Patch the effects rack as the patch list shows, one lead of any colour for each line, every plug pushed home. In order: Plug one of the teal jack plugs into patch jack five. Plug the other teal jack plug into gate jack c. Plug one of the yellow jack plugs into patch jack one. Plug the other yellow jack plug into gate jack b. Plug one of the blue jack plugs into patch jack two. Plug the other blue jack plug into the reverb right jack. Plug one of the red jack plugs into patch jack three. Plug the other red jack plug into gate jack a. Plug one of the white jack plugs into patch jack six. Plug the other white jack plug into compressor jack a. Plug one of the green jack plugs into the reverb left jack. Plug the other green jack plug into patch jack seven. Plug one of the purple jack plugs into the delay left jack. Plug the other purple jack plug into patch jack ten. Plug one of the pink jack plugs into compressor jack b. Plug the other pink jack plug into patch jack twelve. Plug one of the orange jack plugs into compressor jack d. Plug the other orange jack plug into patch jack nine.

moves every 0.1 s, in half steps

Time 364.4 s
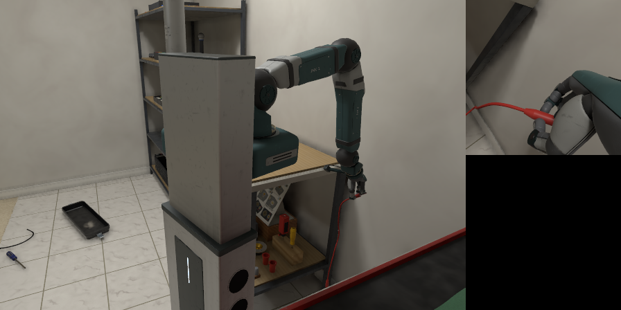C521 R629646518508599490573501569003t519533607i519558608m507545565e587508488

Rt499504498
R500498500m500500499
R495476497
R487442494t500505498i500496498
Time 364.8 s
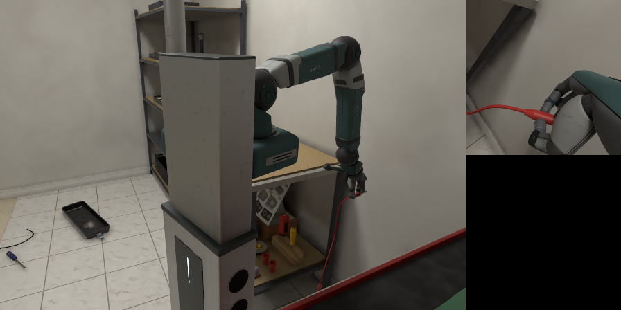C521 R628645518508599490573501569003t518533607i519558608m507545565e587506488

R482418491i501495497m500500499
R479410489m500500499
R477410488499500502500t501506497
R471408486498500504500t501507497i501494497m500500499
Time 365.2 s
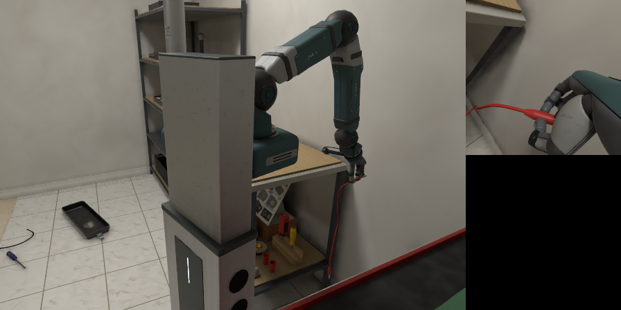C521 R623625515508599490573501569003t518534607i519557607m507545564e581489484

R462410481498502508500
R455414478497504510500
R448420474496504513500t501507497i501493497
R441426471494506517500
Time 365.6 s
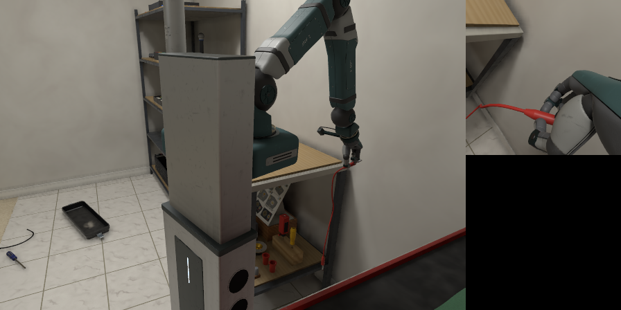C521 R614607510501599488574508567002t518534607i519557607m507545563e571472478

R436428468493506519500
R434430467493508519500
R434432467493508519500
R436432468492508521500
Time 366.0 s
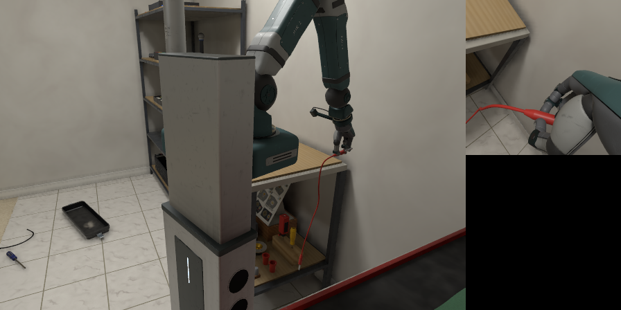C521 R600593503487598484575520563002t518534607i519557608m507545563e558458470

R436432468492508521500
R436432468491506518500
R436432468491506518500
R437432469491506518500
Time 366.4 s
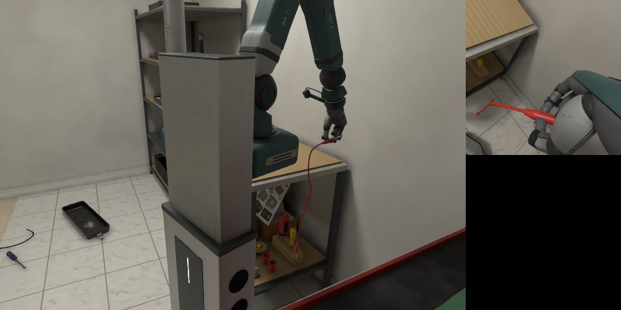C521 R586579496475595480575532558002t518534607i519557608m507545563e542448459

R455452478493506514500
R480478490
hold
hold
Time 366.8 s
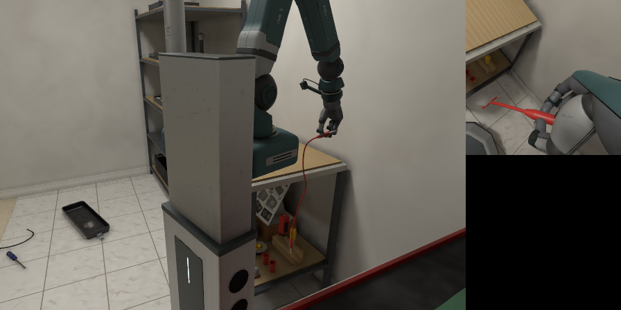C521 R582575494470593478575537555002t518534607i519557608m507545563e535445454

hold
hold
B499500497
B497500492
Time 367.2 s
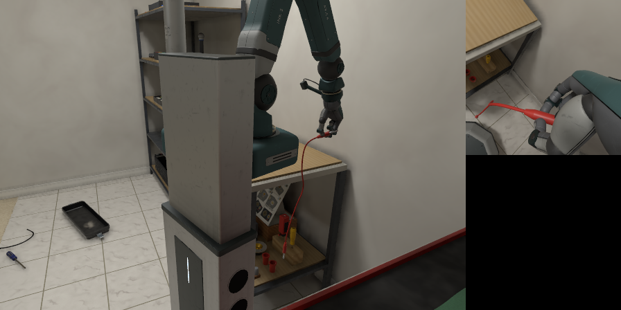C521 R582575493470593478575537555002t518534607i519557608m507545563e535445454

B495500485
R498498499 B493500478
B491500472
R500500500 B489500466
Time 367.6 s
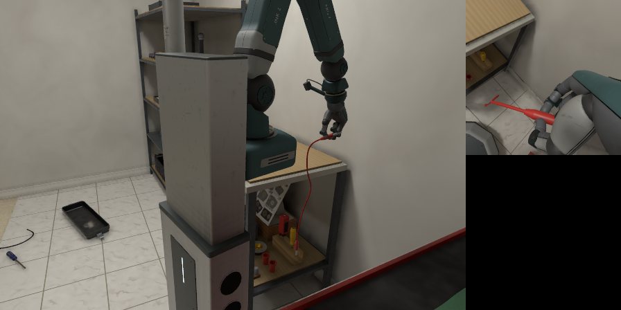C521 R583575486469593480578537550002t518534607i519557608m507545563e534445451

Rt500505498i500496498 B487500460
Rt500503499i500497499 B485501453
Rm500500501 B484501448
B482501443
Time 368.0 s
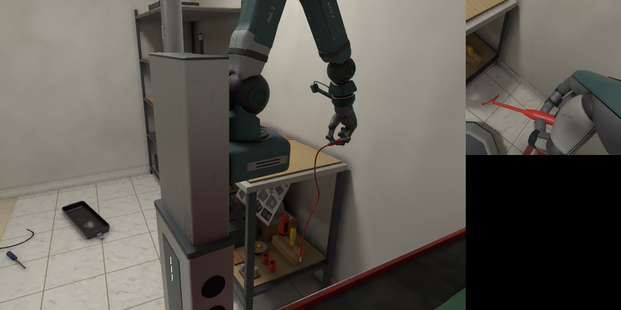C521 R585575472466593484584537539003t518533607i518558608m507545563e531445444

Rt500504498m500500502 B480501439
B478501433
R498498498 B477502429
Rt500505498i501496498 B476502424
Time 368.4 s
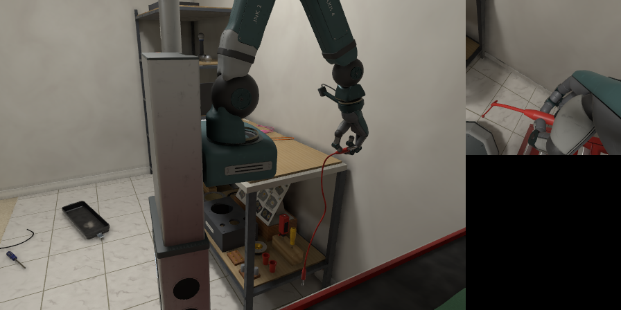C521 R584575450464593491590537522003t518533607i518558608m507545565e526445434

Rt500505497i501495497m500500499 B475502422
R500500500t500506497 B474502420
B473502417
Rm500500499 B472502414
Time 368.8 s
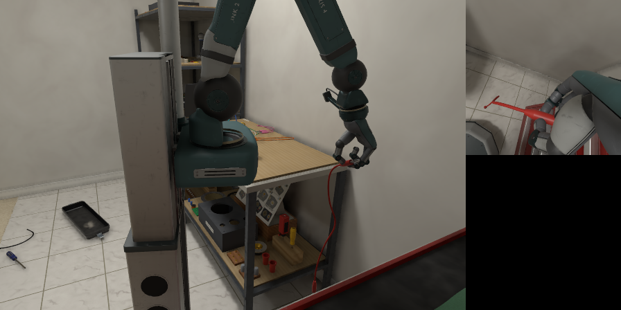C521 R577575426463593500593537500003t518534607i518557608m507545564e517445424

B471503412
B471503410
Rt500503498i500497498 B471503410
Rm500500501 B471503412
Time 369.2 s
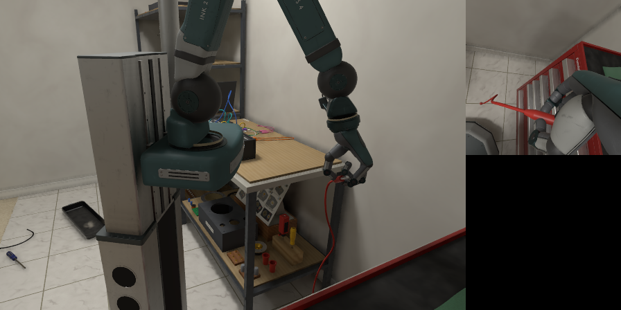C521 R563575402464593509590537476003t518533607i518558608m507545563e504445415

B470503412
Rt501504498i501496498 B471503412
Rt501505498 B471503412
Ri501495498 B472503414
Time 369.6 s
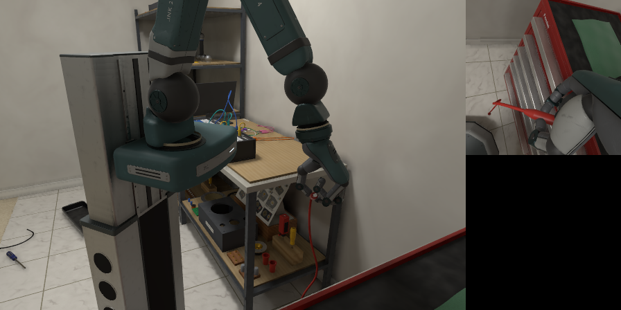C521 R543575382468593518581537454003t518534607i519558608m507545564e490445410

Rm500500499 B473502417
Rt500505498 B474502420
B475502421
B475502423
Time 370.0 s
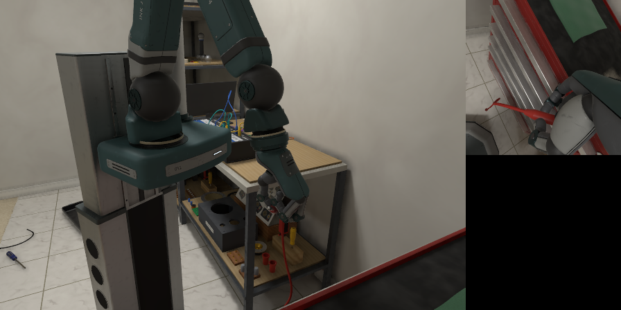C521 R521575369473593525568537437003t518534607i519558608m507545563e476445408

Rt500503498i501497498 B477502428
Rm500500501 B478502433
B480502437
Rt500504498m500500502 B481502442
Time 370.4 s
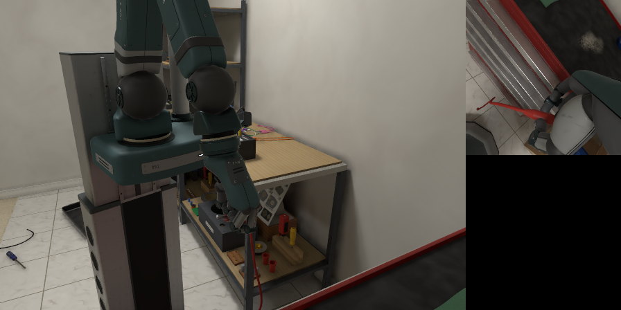C521 R502575363478593530555537425003t518534606i519558607m507545563e464445410

Rt500505498i500496498m500500501 B483502447
Ri500495498 B485502453
R502500501m500500499 B487502458
B489501464
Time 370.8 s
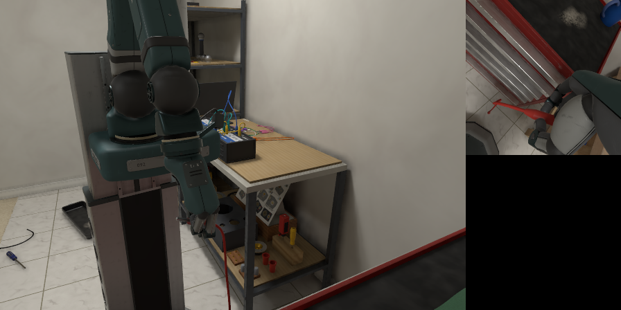C521 R488575361482593533544537418003t518534607i518558608m507545564e456445412

B491501470
B493501476
B495501482
R502500501 B497501489
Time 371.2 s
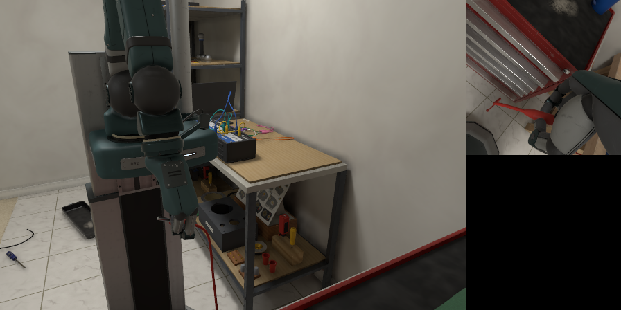C521 R482575360484593534540537416003t518534607i518558608m507545563e452445414

B498501494
B495501497
B487501498
B478501501
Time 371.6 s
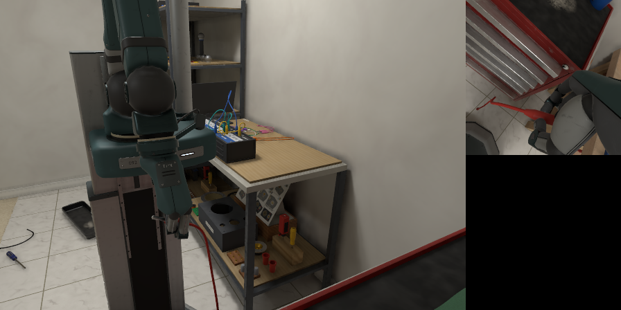C521 R479575361485593534538537416003t518534607i518558608m507545563e450445416

B469501505
B460500508
B452500509
B446500508
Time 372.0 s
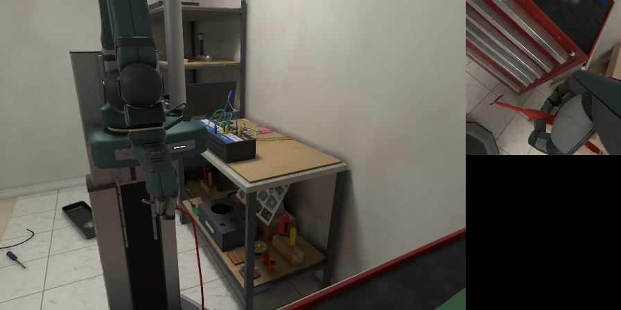C521 R470575377485593534538537415003t518534607i518558608m507545563e443445429

B440499507
B435499507
B431499506
B428499504
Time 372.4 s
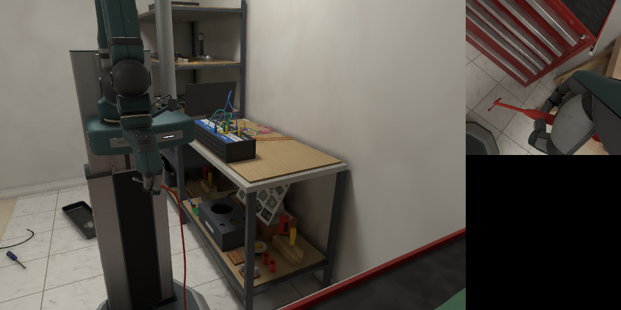C521 R458575402485593534538537415003t518534607i518558608m507545563e431445453

B425498504
B425498503
B426498501
B427498499
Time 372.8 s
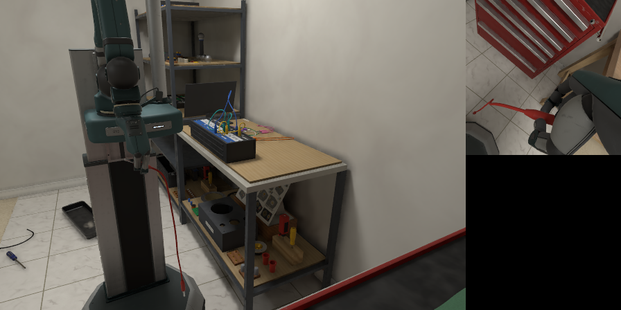C521 R444575429485593534538537415003t518534607i518558608m507545563e417445480

B430498499
B434499497
B439499496
B445499496
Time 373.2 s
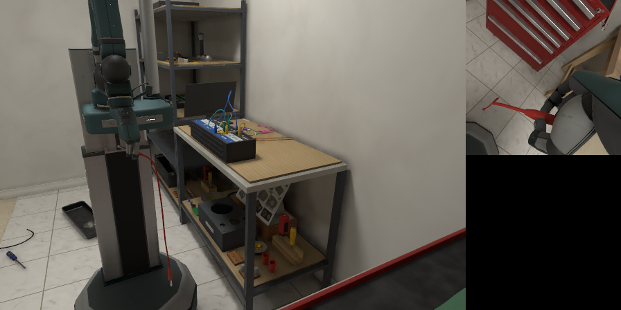C521 R432575453485593534538537415003t518534607i518558608m507545563e405445504

R500500498 B452499498
B460499497
B468499497
B476499497
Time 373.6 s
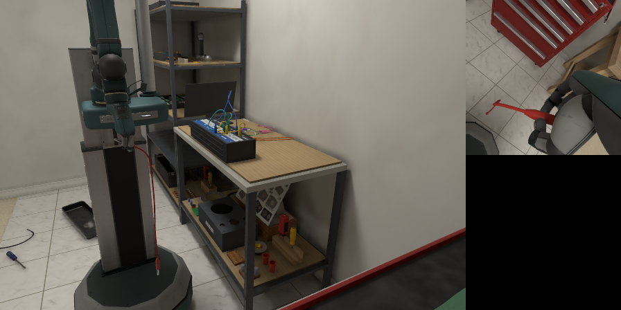C521 R424575467485593534538537415003t518534607i518558608m507545563e397445520

B485499497
B494499499
B499499504
B501499512
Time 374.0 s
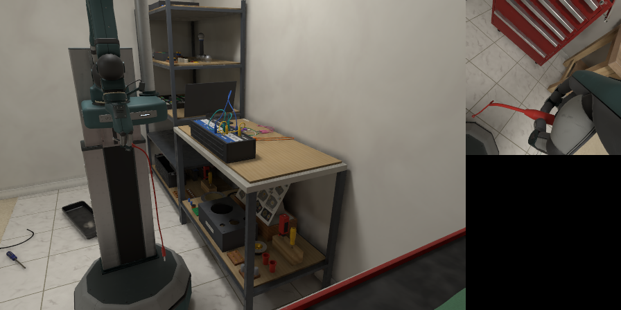C521 R423575468485593534538537415003t518534607i518558608m507545563e395445523

B500499521
B500499528
B500499535
R502500501 B500499540
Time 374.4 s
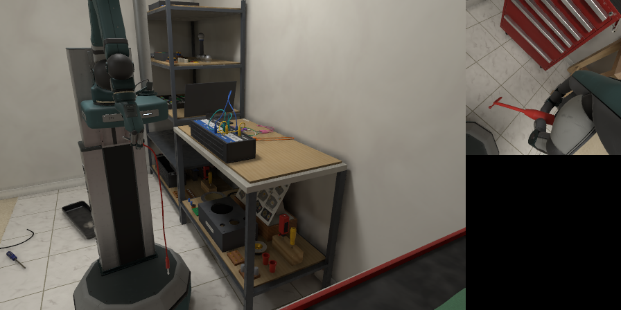C521 R430575472482593533545537419003t518534607i518558608m507545563e397445524

B500499547
B500499553
B500499558
B500499564
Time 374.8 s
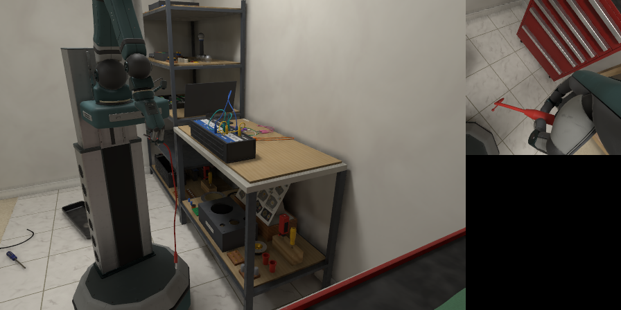C521 R442575481477593530557537427003t518534607i518558608m507545563e401445527

B501499569
B501499573
R502500501 B500499578
B500499581
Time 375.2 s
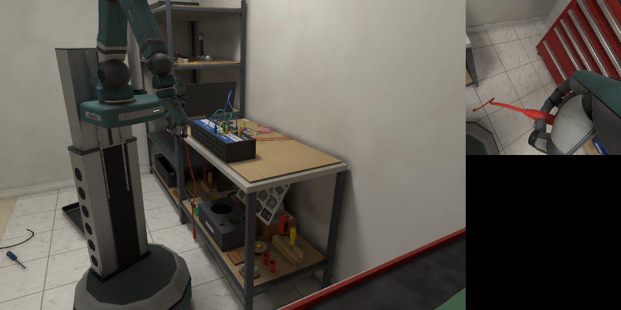C521 R457575497471593524571537440003t518534607i518558608m507545563e406445532

B501499583
B501499585
B501499589
B501499590
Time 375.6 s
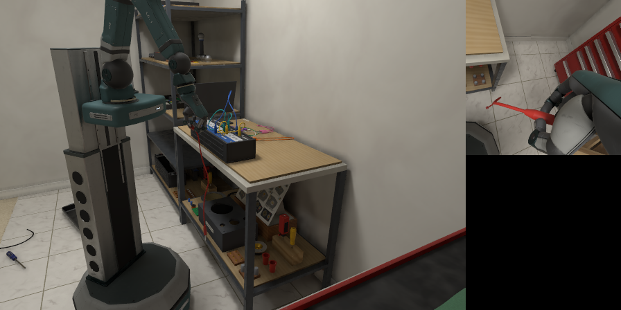C521 R469575517466593516583537460003t518534607i518558608m507545563e411445539

B501499590
B501499589
B501499589
B501499588
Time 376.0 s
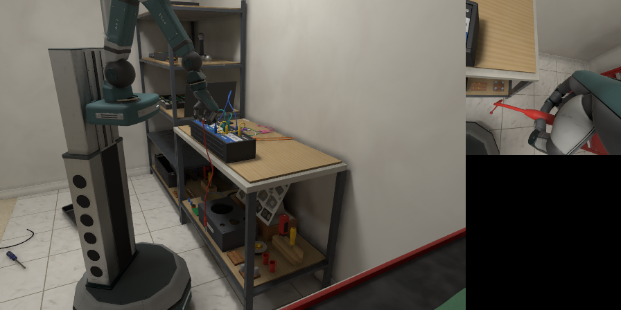C521 R475575538464593508590537479003t518534607i518558608m507545563e414445548

B501499586
B501498582
B501498580
B501498576
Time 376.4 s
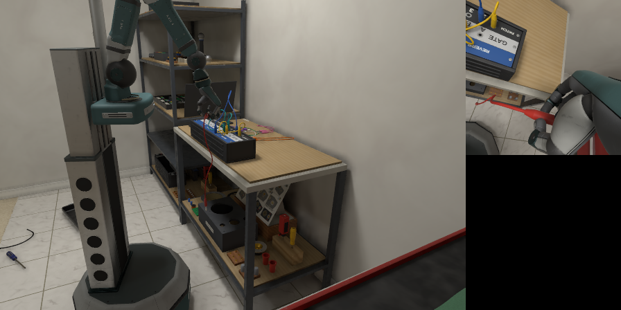C521 R475575564463593499593537504003t518534607i518558608m507545563e415445557

B501498572
B501498567
B501498561
B502498555
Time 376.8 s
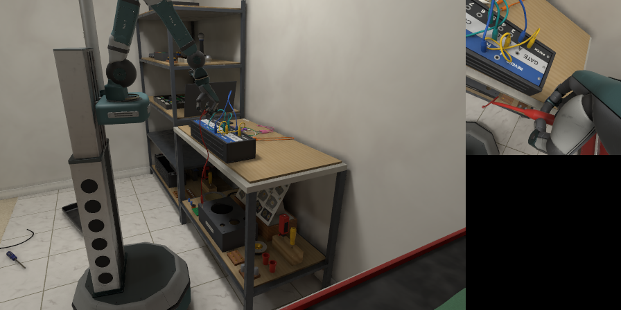C521 R472575582464593492590537521003t518534607i518558608m507545563e413445563

B502498550
R500500500 B502498545
B501498538
B501498530
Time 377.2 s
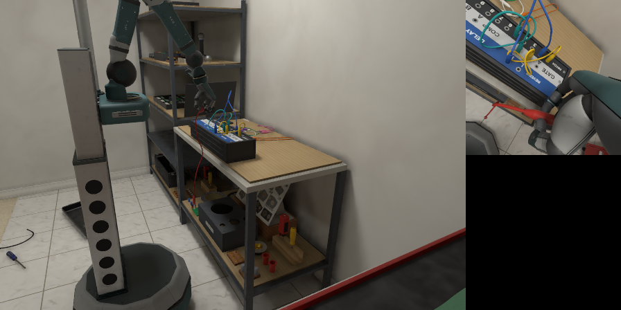C521 R468575593465593487587537532003t518534607i518558608m507545563e412445568

B501498522
B501498515
R502498498 B501498508
R500498498
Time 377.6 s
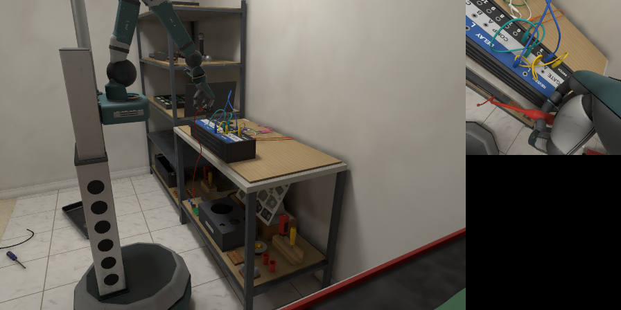C521 R467575596466593486586537535003t518534607i518558608m507545563e412445569

hold
hold
R500500500 B500500500
hold
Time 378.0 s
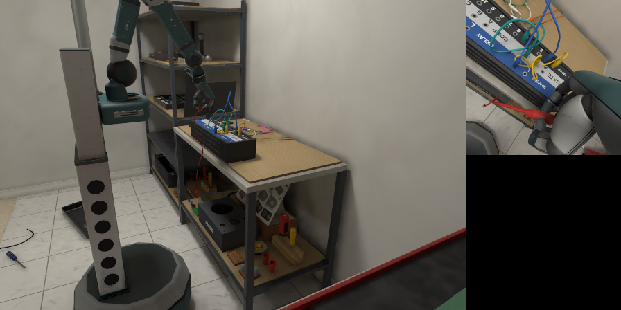C521 R467575596466593486586537535003t518534607i518558608m507545563e411445569

hold
hold
hold
hold
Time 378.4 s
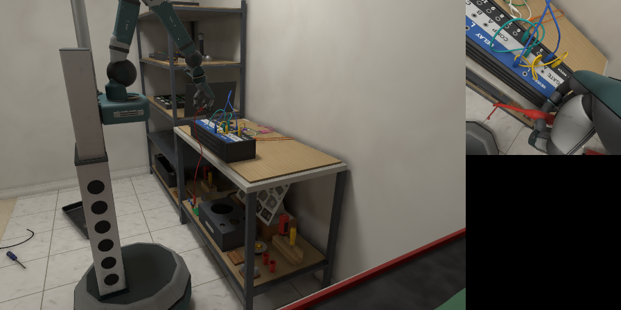C521 R467575596466593486586537535003t518534607i518558608m507545563e412445569

hold
hold
hold
hold
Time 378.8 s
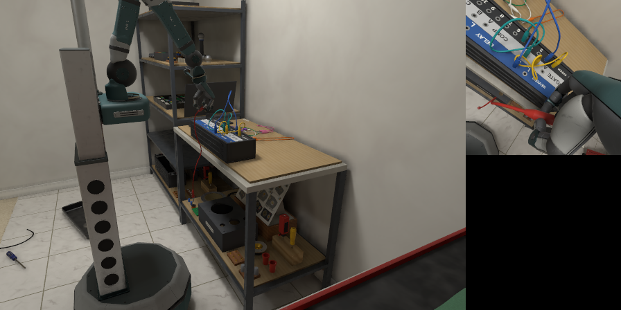C521 R467575596466593486586537535003t518534607i518558608m507545563e412445569

hold
hold
hold
hold
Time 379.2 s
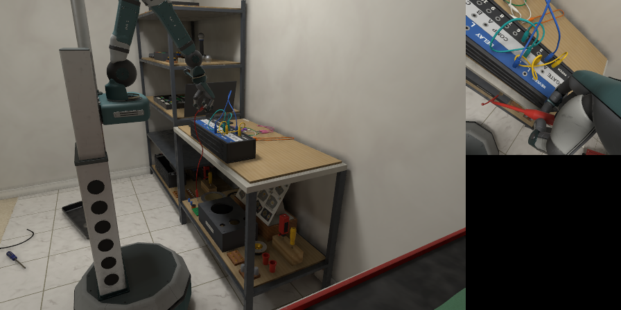C521 R467575596466593486586537535003t518534607i518558608m507545563e412445569

hold
hold
hold
hold
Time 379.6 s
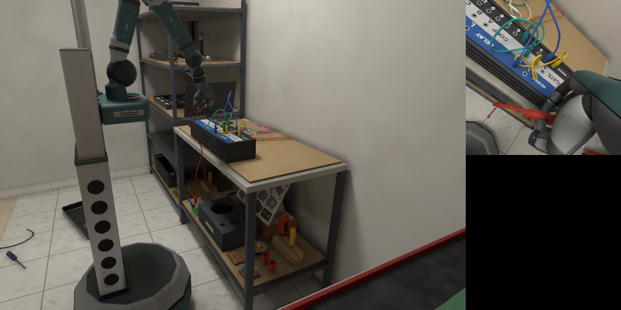C521 R467575596466593486586537535003t518534607i518558608m507545563e412445569

Rt499505497
hold
hold
hold
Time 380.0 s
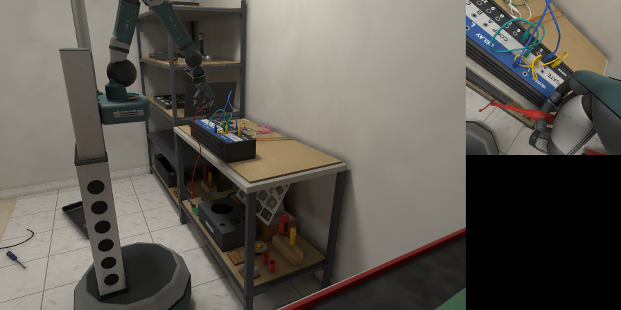C521 R467575596466593486586537535003t517534606i518558608m507545563e412445569

hold
hold
hold
hold
